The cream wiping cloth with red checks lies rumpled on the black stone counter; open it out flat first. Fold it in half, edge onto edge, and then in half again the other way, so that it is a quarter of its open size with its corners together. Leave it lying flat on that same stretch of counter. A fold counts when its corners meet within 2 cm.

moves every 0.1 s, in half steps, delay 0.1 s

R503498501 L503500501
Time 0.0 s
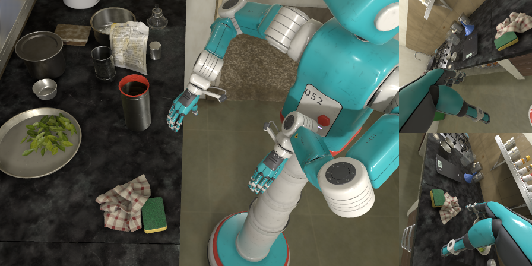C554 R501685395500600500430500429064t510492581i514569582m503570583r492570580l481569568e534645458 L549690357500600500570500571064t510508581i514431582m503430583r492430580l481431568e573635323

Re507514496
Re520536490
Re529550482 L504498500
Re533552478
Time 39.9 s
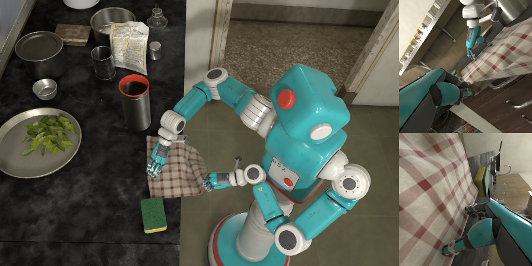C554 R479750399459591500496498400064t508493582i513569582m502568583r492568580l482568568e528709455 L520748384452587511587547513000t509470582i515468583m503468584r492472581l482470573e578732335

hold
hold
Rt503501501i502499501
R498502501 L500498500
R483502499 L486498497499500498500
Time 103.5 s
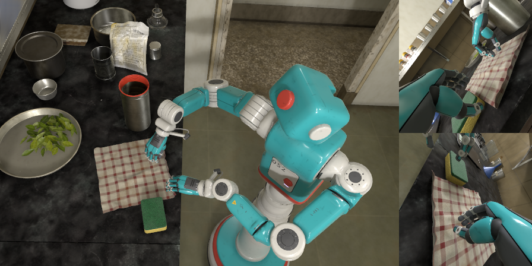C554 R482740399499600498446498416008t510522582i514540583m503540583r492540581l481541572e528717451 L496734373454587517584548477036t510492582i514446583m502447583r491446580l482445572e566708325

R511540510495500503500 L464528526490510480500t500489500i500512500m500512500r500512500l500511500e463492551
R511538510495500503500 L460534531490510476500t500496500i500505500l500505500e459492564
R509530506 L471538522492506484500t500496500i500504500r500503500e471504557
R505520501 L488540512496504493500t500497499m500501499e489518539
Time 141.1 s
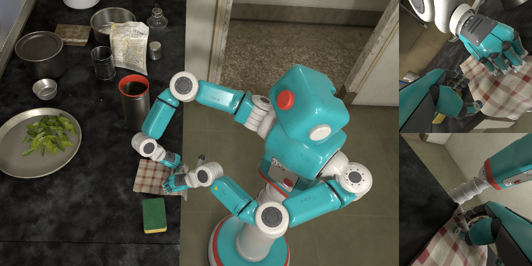C554 R493749398503600500600497501011t510521582i513541582m503542582r492537580l482538572e501685427 L495745378493599515600507501034t510491582i514448582m502447582r492447580l482446572e558708340

Rm500499500 L500524500
Rr500499500 L504518500
L504510500
hold
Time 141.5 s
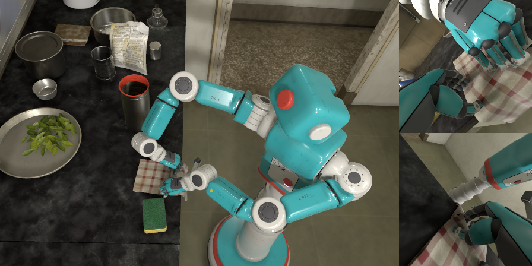C554 R493749398503600500600497501011t510521582i513541582m503542582r492536580l481537572e501685427 L494749378495599515600505501033t510490581i514448582m502447582r492447580l482446572e558709341

Ri501500501 L503504501t500501501i500499501
hold
Rt500499500i500499500
R503500501i500499500m500499500r500499500l500499500
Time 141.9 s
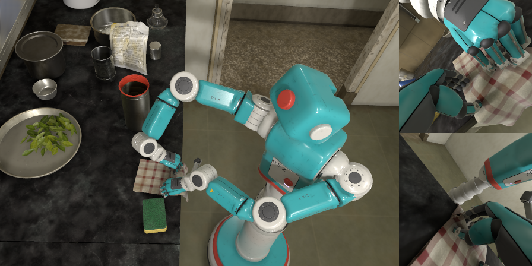C554 R493749398503600500600497501011t510521582i514541583m503541582r492536580l481537572e501685427 L494749378495599515600505500034t510490582i514447583m502447582r492447580l482446572e558709342

hold
R503502501i500501500r500502500l500502500
Ri500502500m500501500r500506500l500505500 L504504500t500502501
R503502501m500502500r500507500l500505500
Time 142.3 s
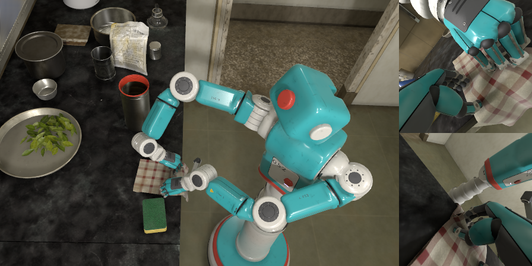C554 R493749398503600500600497501010t511521581i514540582m503541582r492536580l481538572e501685427 L494749378495599515600505500034t510490582i514447583m502447582r492447580l482446572e558709342

R503504501t499500500i500501500m500501500r500502500l500502500 Lt500499500i500501499r500505500l500505500
Rt500502500i500499500m500499500r500496500l500497500 L503504501t501488498i500507499m500503500
Rt501510497i500495498m500497499 L500502500t501479494i500511498m500506499r500505500
Rt502518492i499490496m500495498 L500502500t502474491i500513497m500508498r500503500l500503500
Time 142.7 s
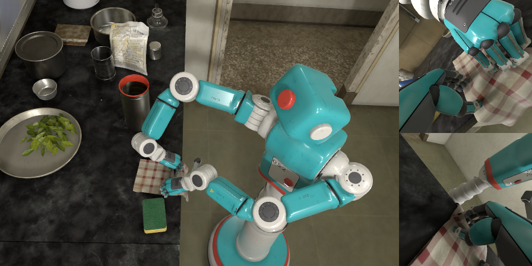C554 R493749398503600500600497501009t510522581i514540582m503541582r492538581l481539572e501685426 L494749378495599515600505500026t511486582i514451582m502449582r492451580l482450572e558709342

Rt502520491i499489496m500494498 L500502500t502480492i500511497m500508498r500505500l500504500
Rt502516492 Lt501489496i500508498m500507499r500505500l500505500
L503502501i500508498m500506500r500505500l500505500
Rt503517491i500489496m500496499r500498500l501498500 Lt501493497i499509498r500504500l500505500
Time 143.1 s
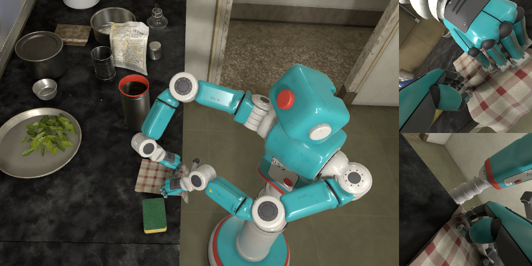C554 R493750398503600500600497501001t510528580i513538581m503538581r492536580l481538572e501685426 L493749378495599515600505500000t512468577i514458581m502457581r492456580l482455573e557709342

L502502499t501492496i499511497m500505499r500505500l500504500
R505504501m500495499 Lt501491496l500503500
Rt503518491i501488496r500499500l500499500 L502502499t501490495i500511496m501504499l500502500
R503504501r500499500 L503504501i500512496m501504500r500502500l500502500
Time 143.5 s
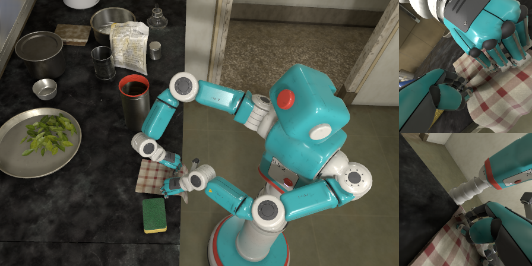C554 R493750398503600500600497501000t510527580i512538582m502537582r492535581l482536572e501685426 L493749378495599515600505500000t511468578i513459582m502460581r492461580l482460573e557709343

Rt503519490i501488495m501495498l500499500 Lt501489495
R504504502i500487495r500498500l500498500 Lt501489494m500504499l500502500
Lt501488494i499513495m500505499r500501501
Lr500501501
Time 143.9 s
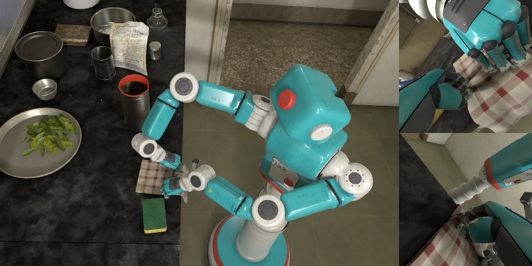C554 R493749398503600500600497501000t511527580i515537582m503536582r492533581l482534573e501685426 L493749378495599515600505501000t512468578i514459582m503461581r492463580l482462573e557709343

Rt502520490m500494498
L504504500t501487493r500501500l500501500
Rt502520489
Rm499494497r500499500l500499500
Rt502520489i497487494 Lm500505499
R504498502 L504498500
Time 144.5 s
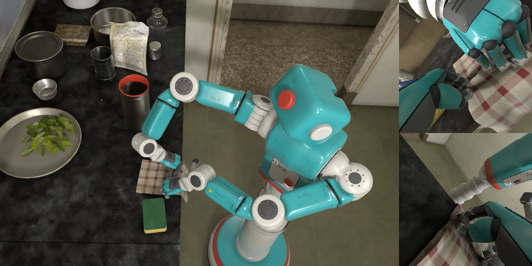C554 R493749398503600500600497501000t511528581i516537583m503536582r491532581l482533573e501685426 L492749378495599515600505500000t512468578i514459583m503461581r492464580l482463573e557709343

R507480503 L510480501499500498500i500514495
R511458503499500503500i495489495r500499499 L516458500r500501500l500501500
R517442501m501494497 L522442501499500498500t501487493m500505498
R524436502500500504500t502519489 L526436501498498497500t500486492i497515494r500502500l500502500
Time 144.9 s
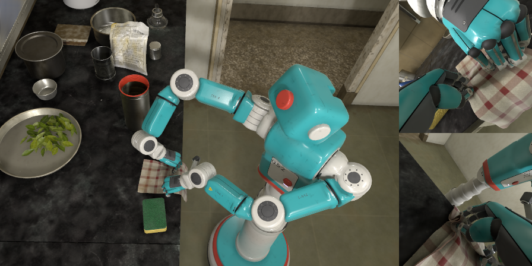C554 R494744398502600500600498501000t511529580i519535582m502536582r491532580l482533572e503684431 L494744378496599515600504500000t513468579i517459583m503463582r492465580l482464573e557706340

R534432503500500504500 L536430502498500497500
R543428505500500504500 L544426504501500497500m501505498e500456472
R550426505500500504500 L547426504501500497500e500436472
R550430505500500504500 L546432503500500496500e505432474
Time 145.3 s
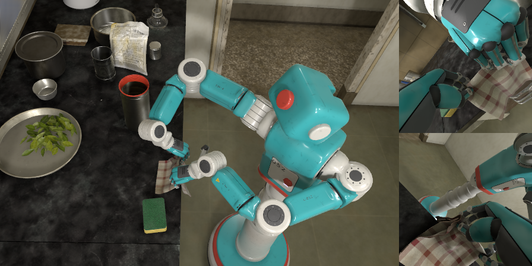C554 R501729398499600500600501501000t511529580i519535582m502536582r491532580l482533572e508686441 L501729379498599514600502501000t512467579i515459583m503463582r492467580l481465573e557697334

R544444504500500504500 L543444502t501486492e506438482
R538462505 L539460502e508454486
R533484504 L533484501e507478489
R527500502500500500500 L526500501
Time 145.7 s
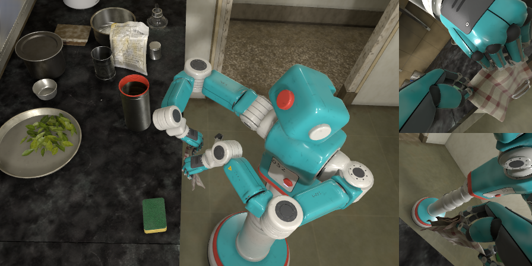C554 R509719399496600500600504501000t511529580i519535582m502536582r491532580l482533572e510690444 L509719379499599514600500501000t512467579i515459583m503463582r492467580l482466573e559687330

L514504501
hold
hold
hold
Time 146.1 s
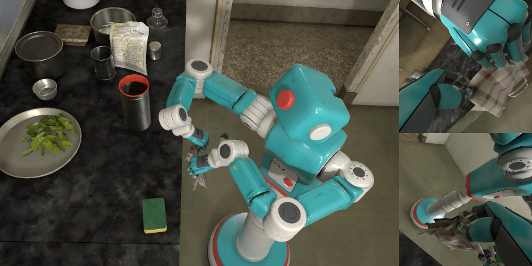C554 R512720399496600500600504501000t511529580i519535582m502536582r491532580l482533572e511691444 L512720379500599514600500501000t512467579i515459583m503463582r492467580l482466573e559687329

L504498500
hold
R503500501
hold
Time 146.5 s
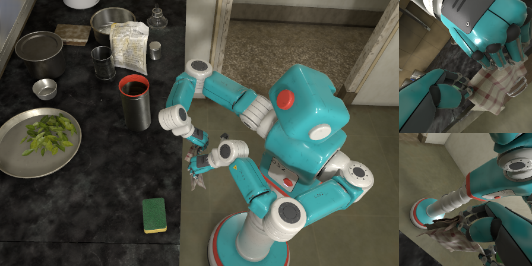C554 R512720399497600500600503501000t511529580i519535582m502536582r491532580l482533572e511691444 L512719379500599514600500501000t512467579i515459583m503463582r492467580l482466573e560687329

hold
hold
hold
hold
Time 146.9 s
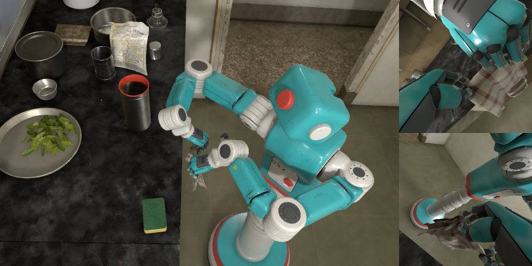C554 R511720399497600500600503501000t511529580i519535582m502536582r491532580l482533572e511691444 L512719379500599514600500501000t512467579i515459583m503463582r492467580l482466573e559687329

hold
hold
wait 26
R503520501501500502500 L503522501
R503544501499500503500 L503544501500500504500
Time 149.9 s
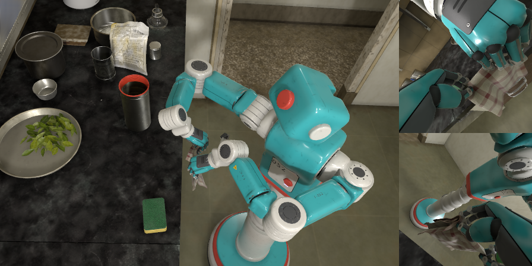C554 R511720399496600500600504501000t511529580i519535582m502536582r491531580l482533572e511691444 L512720379500599514600500501000t512467579i515459583m503463582r492467580l482466573e559688329

R500558500499500503500 L500558500500500507500
R494564501500500504500 L496564500499500510500e504564500
R484566500500500504500 L486568499499500514500e505580509
R474564499500500507500 L476566498499500517500e509582515
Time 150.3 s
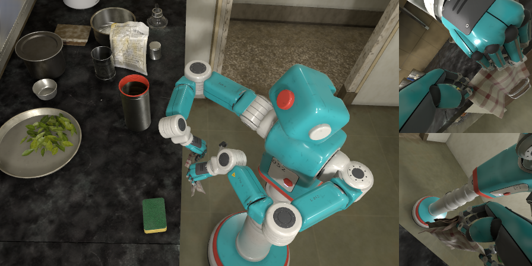C554 R510733399494600500600506501000t511529580i519535582m502536582r491531580l482533572e510692444 L510733380494599514600506501000t512467579i515459583m503463582r492467580l482466573e560700329

R461554500499500510500 L461556498498500520500e509572523
R451542499500500512500 L452544498497500523500e507562531
R452528498500500512500 L455528499496498524500e504542530
R460516499499500510500 L461516498496498521500e502528527
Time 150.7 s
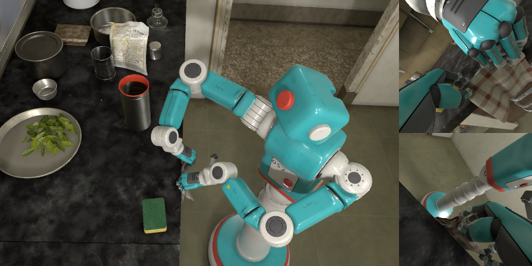C554 R500744399488599501599512500000t511529580i519535582m502536582r491531580l482533572e506685437 L501744379479597512598521501000t512467579i515459583m503463582r492467580l482466573e562713335

R468506501 L468508498496500521500e501524525
R471502499500500504500 L471504499496500521500
R471500499500500504500 L474502499497498518500
R472500500500500504500 L473502498497498518500
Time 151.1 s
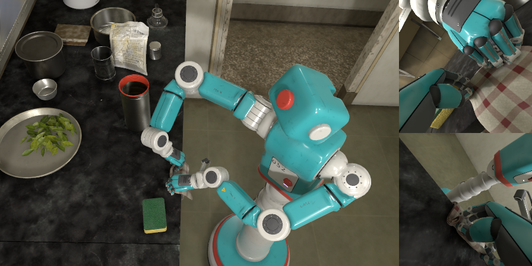C554 R492746399483599500599517500000t511529580i519535582m502536582r491531580l482533572e504683433 L493746379465593510594535500000t512467579i515459583m503463582r492467580l482466573e562717339

R472500500499500505500 L471502499497498518500
R472502500499500505500 L472502500497498518500
R474500499500500504500 L474502499497498518500
R478500499500500504500 L480502498498500515500
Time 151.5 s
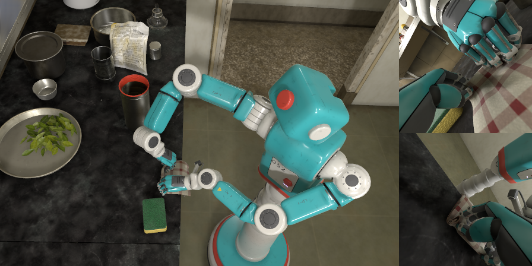C554 R485747399480598500598520500000t511529580i519535582m502536582r491531580l482533572e503683430 L486747379453588507588547501000t512467579i515459583m503463582r492467580l482466573e561718345

R488498500 L490500499
R498498501
hold
hold
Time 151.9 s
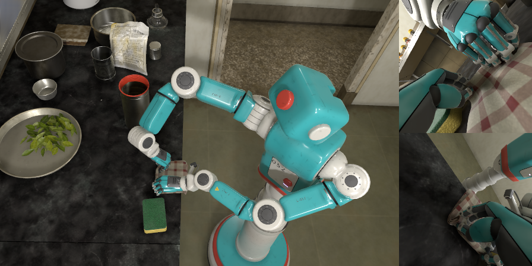C554 R483747398479598500598521500000t511529580i519535582m502536582r491531580l482533572e502683428 L483747379449586506586551500000t512467579i515459583m503463582r492467580l482466573e561719346

R498498501500500496500t502517491i494492496m501495498 L502496499499500503500t501488493i498514494
R494498501500500493500t500507497i495497498m500500499r500505501l499505500 L500494500500500504500t499499499i498508497m500500499r499495501l500496500
R491498501501500490500t500493501i497506500m500507500r500509500l499512500 L499492498501500506500t498512503i499499499m500494500r500492500l500490500
R491498501501500490500t500490502i499506500m500507500r500510500 L499492498501500506500t498515503i500497499m500493500r500492500l499490500
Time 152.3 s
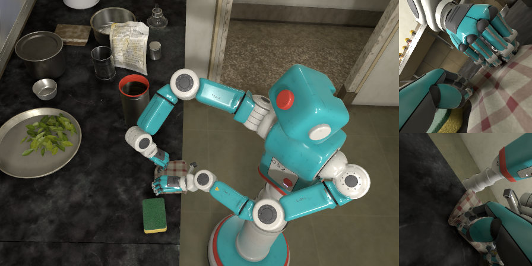C554 R481747398484599500599516500000t509529580i515538582m502538582r491536581l481537573e501683426 L482746379447584507585553501000t511470579i514459583m503461582r492463580l481462573e561719346

R491498501499500491500t501481502i499513500m500513500r500511500l500511500 L498492501499500505500t499521503i500490500m500488501r500491500l500491500
R491496501500500493500t500489501i499507500m500506500l501506499 L498490501499500505500t499511501i500494500m500494500r500493500l500494499
R486488499500500496500t500489500i500510500m500509500r501510500l500510500 L503480501t500511500i500491500m500492500r500490500l500490500
R483476499t500496500i500504500m500504500l501506500 L507466500t500504500i500496500m500496500l501493500
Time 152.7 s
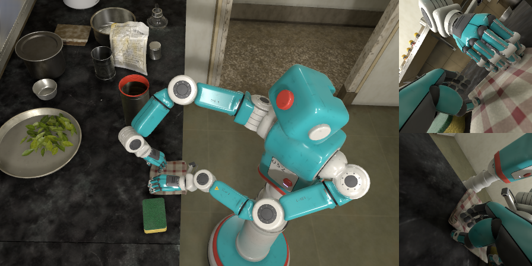C554 R478746398489599500599511500026t510513582i514549582m502549582r491547581l481549572e500684421 L481744379444583506583556500026t510487582i514451582m503451582r492453580l481451572e561719347

R491462501t500493500i500507500m500507500r500509500l501509500 L516456500t500507500i500493500m500493500r500491500l501491500
R504456500 L527452495501500497500
R523466495501500497500 L552456490501502490500
R535480493501500495500 L571466483502506480500e516480434
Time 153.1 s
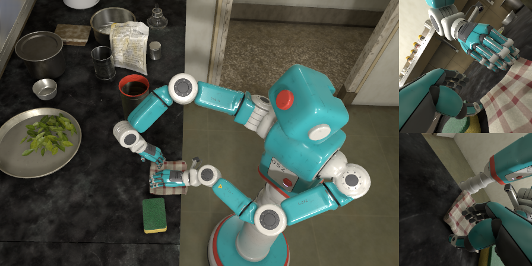C554 R478739398490600500600510500039t510507582i514555582m502555582r492556581l482558572e501682423 L487735378447584507584554500039t510494582i514445582m503445582r492444580l482442572e562716339

R542490489500500493500 L581474479503506475500e519476435
R543496486500500493500 L581482484502506473500e520478448
R541502482500500493500 L575490489501504471500
R538504482499500491500 L566498493501502471500
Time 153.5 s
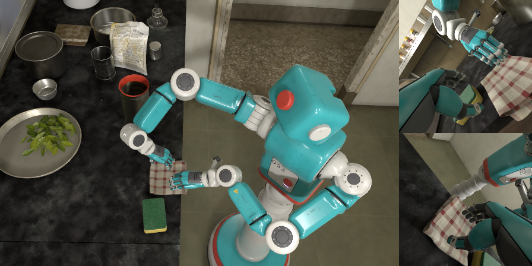C554 R486738395495600500600505501039t510506582i514555582m502555582r491556581l482558572e501681425 L504731374464593510593536497040t510494582i514444582m503444582r492444580l482442572e566712327

R530504484500500493500 L549502496501500478500
R522502489501500495500 L534502498501500486500
L521500499501500490500
L509498499
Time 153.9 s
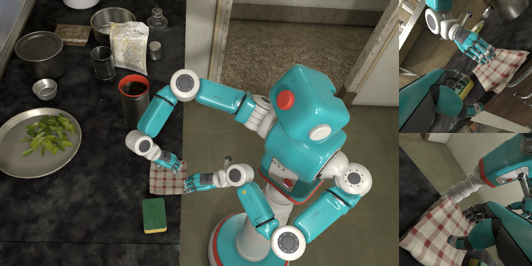C554 R490739392500600501600500501039t510506582i514555582m502555582r491556581l482558572e501681424 L511732373476597511597524497040t510494582i514444582m503444582r492444580l482442572e568711325

L503498501500500500500
hold
R504498500
R504498500500502500500t500499500i500501500m500501500r500501500l500501500
R506502499499508498500
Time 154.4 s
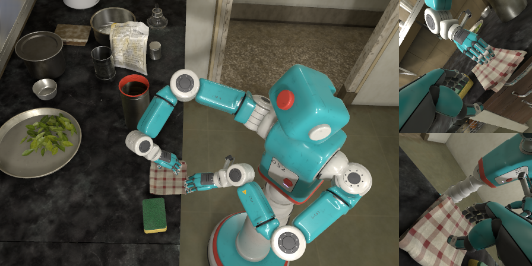C554 R490739392500600501600500500040t510506582i514556582m502556582r491556581l482558572e501681424 L511732373477597511597524497040t510494582i514444582m503444582r492444580l482442572e567711325

R505506497499516498500i500501500
R507510496500524500500
R507512496500530500500
R509514495499532498500
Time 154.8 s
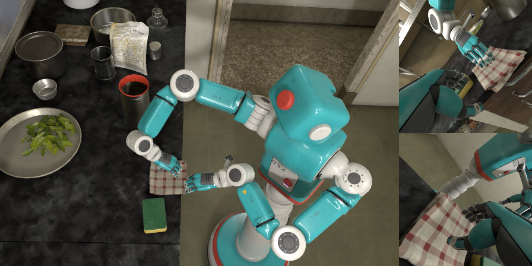C554 R490742391501600500599499484041t510505582i514556582m502556582r491557581l482559572e501682425 L511732373477597511597524497040t510494582i514444582m503444582r492444580l482442572e567711325

R509514495499532498500
R508512493499530498500
R506512494499528498500
R505512497499520498500
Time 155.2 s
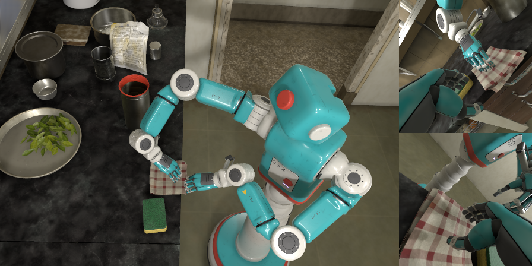C554 R491745389502600499593497462041t510505582i514556582m502556582r491557581l482559572e502684428 L511732373477597511597524497040t510494582i514444582m503444582r492444580l482442572e567711325

R504514500500510500500
R505516501
R503518501
R490510503
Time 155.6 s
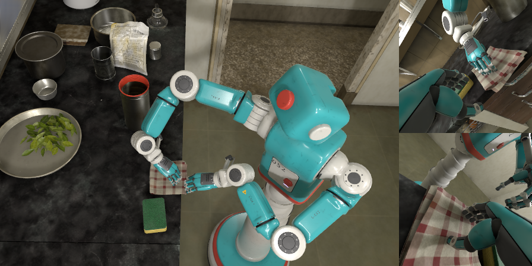C554 R491749389503600499591497458041t510505582i514556582m502556582r491557581l482559572e501685427 L511732373477597511597524497040t510494582i514444582m503444582r492444580l482442572e567711325

R476502507
R467502511
R465502512t500498500
R468502512t500497500
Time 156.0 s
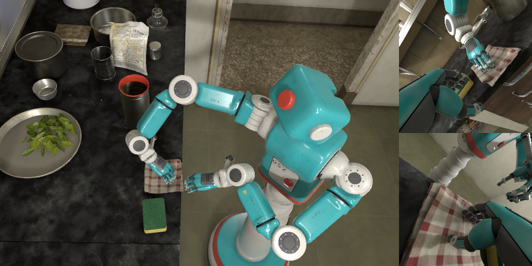C554 R485749391502600499591497458039t510508582i514557582m502557582r491557581l482559572e500687424 L511732373477597511597524497040t510494582i514444582m503444582r492444580l482442572e567711325

R473498509t500494500i500502500m500502500r500502500l500502499
R485480507t500492500e496486479 Le498500501
R498460504501498502500t500493500
R506446499503492510500t500498500
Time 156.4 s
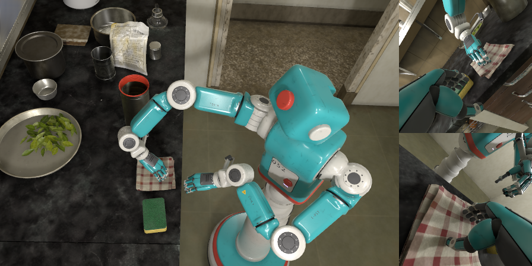C554 R480745392502600499591498459047t510501582i514558582m502558582r491559581l483559572e500684421 L511732373477597511597524497040t510494582i514444582m503444582r492444580l482442572e567711325

R511448498505488516500t500501500
R511458498506486517500t500502500
R508470498506490513500t500502500
R506484499502494508500
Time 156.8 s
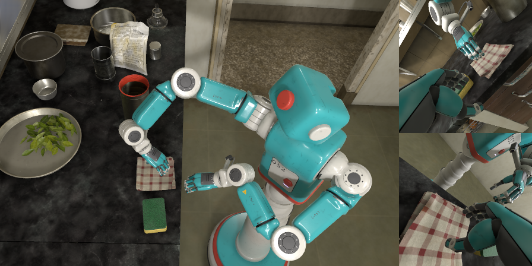C554 R481737392491600503594509467047t510502582i514558582m502558582r491559581l482559572e502678424 L511732373477597511597524497040t510494582i514444582m503444582r492444580l482442572e567711325

hold
hold
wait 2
R504496500
hold
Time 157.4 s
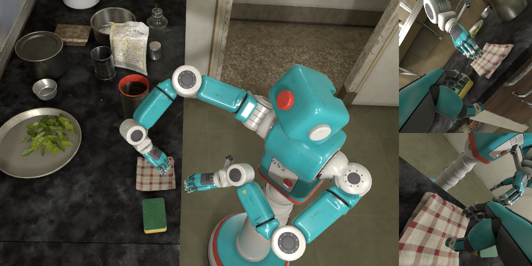C554 R481736392490599503594511468046t510503582i514558582m502558582r491559581l482559572e502677425 L511732373477597511597524497040t510494582i514444582m503444582r492444580l482442572e567711325

R504496500
hold
hold
R510500505500492500500t500506500i500494500m500495500r500496500l499497500 L491502505500500504500t500498500i500501500m500501500r500503500l500503500
R515504510501482502500l499496500 L479508512498500508500t501491500i500504500m500502500
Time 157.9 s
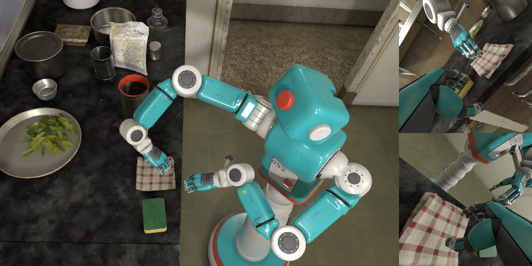C554 R482736392490599502595510470044t510504582i514557583m502558582r491558581l482558572e502677425 L510732373476596511597525497040t510494582i514444582m503444582r492444580l482443572e567712325

R517508513501474502500i500494500r500496500l500496500 L467512520497500514500t500497500i500503500m500503500
R519510516499468503500t500505500i500495500m500495500r500495500l500499499 L459516525496500516500t501490499i500505500
R523510519500464504500t500505500i500495500r500495500l500501499 L456518527496500516500t500502500i500500501
R523510519500464504500i500495500m500496500r500495500l499502499 L456518527497500518500i500499500
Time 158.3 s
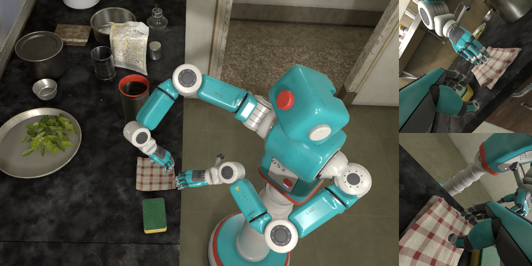C554 R485738395487599500599513492030t510510582i514550583m502551582r491552581l483552574e503677427 L501736378466594508594535497029t510486582i514449583m503447582r492447580l482445572e564714332

R521510515501470502500t500504500i500495500m500496500r500494500l499502498e501496497 L460520522498502515500
R519512512501478502500t500504500i500496500m500496500r500494500 L465522516497502511500
R519516507501488502500t500504500i500496500m500496500r500494500l500506498 L472528508499500505500e489502528
R518518503t500504500i500496500m500496500r500494500 L478530502
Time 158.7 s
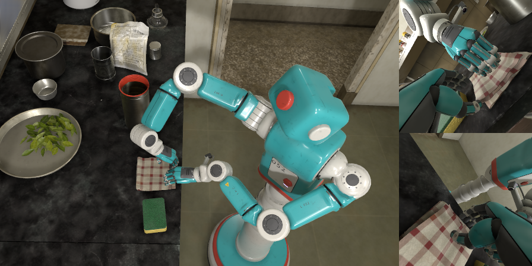C554 R488742397486599498599514509021t510515582i514544583m502546582r491545581l482555572e503677428 L493741382458591507591542495034t510491582i514447583m503447582r492447580l482445572e561716339

R513512502t500504500i500496500m500496500r500494500l500504500 L488520500
Rt500504500i500496500m500496500r500494500
Rt500504500i500495500m500496500r500494500
Rt500504500i500495500m500496500r500494499
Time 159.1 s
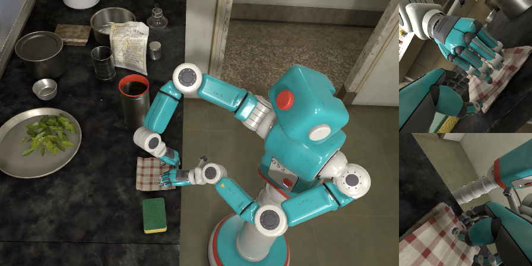C554 R490743397486599499599514509011t510520582i514539583m502542582r491538581l482559572e503678428 L491744382458591507591542496034t510491582i514447583m503447582r492447580l482445572e561717341

Rt500504500i500495500m500496500r500494499
Rt500504500i500495500m500496500
Rt500504500i500496500m500496501r500498500
Rt500504500m500496500
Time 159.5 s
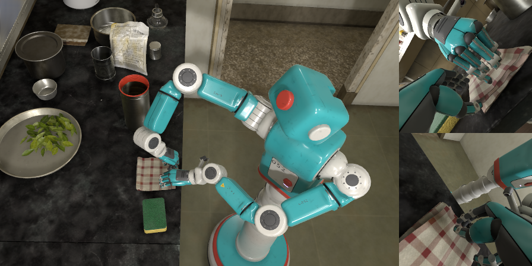C554 R489743397486599499599514509002t510524582i514534583m502537583r492532580l481559572e503678428 L491744382458591507591542496034t510491582i514447583m503447582r492447580l482445572e561717341

R503500501t500505500m500495500
R500506500t500505500i500498500m500498500 L501504502
R496512500t500507497i500495498m500498499 L499512503
R496514500t502516493i499490496m501496498l500499500 L499516503
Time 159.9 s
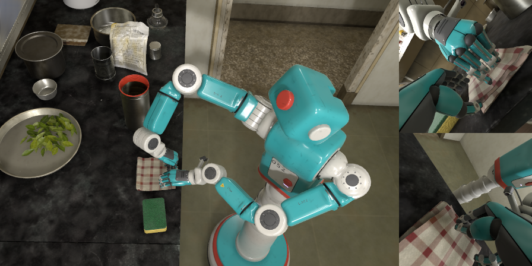C554 R489745397486599498599514509000t510528583i514533583m502533583r492532580l482559572e502678426 L491745382458591507591542496034t510491582i514447583m503447582r492447580l482445572e561717342

R501514502t502516492 L503516501
R504514502t501504499i499496499m500499500 L504510500
R505512501t501502500m500499500
R503508501t501502499i498496498m500498499r500499500
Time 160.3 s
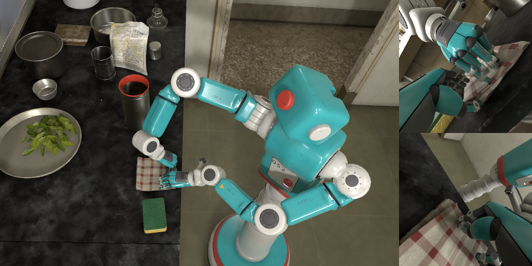C554 R488748397486599498599514509000t509529582i515532582m503533583r491532580l481558572e502680425 L491747382458591507591542496032t510489582i514447583m503447582r492447580l482445572e562718342

R500502504t503513494i498491496m500495498r500496500l500499500 Lt500503500
R500498507t504521488i498486493m500493496 Lt499504500
R499498510t505523486i498486492l500498500
R500498512t505521488i498488493 Lt499505501
